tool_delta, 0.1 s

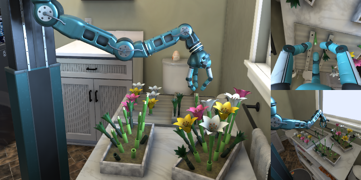R 268 393 1216, 0 100 0, -88 0 47, 27, tips 0 -22 152, 19 11 152, -19 11 152. Base. Camera 585, 0 32 95, 100 0 0

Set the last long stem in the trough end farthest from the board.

R500500500501500500501t500501500i500500500m501500499 B500500500
